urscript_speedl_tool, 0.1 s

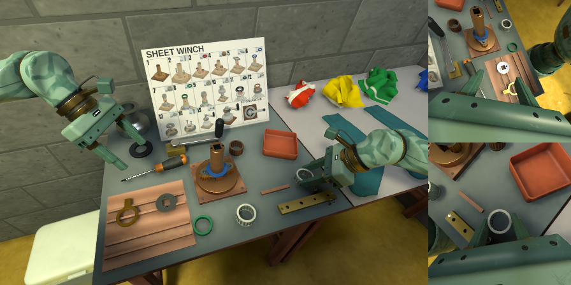R 267 488 343, -52 82 23, 40 0 91, 48. L -188 343 306, 56 82 -15, -27 0 -96, 68. Base. Head 6 46. Camera 1296, 0 72 70, 100 0 0

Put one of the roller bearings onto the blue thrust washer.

speedl(in_tool([0.028, 0.000, -0.041, 0.00, 0.00, 0.00]), a=5) # right
rq_move(163) # right
speedl(in_tool([0.000, 0.000, 0.000, 0.00, 0.00, 0.00]), a=5) # left
rq_move(98) # left
set_base([0.000, 0.000, 0.00])
set_head([0.00, 0.00])
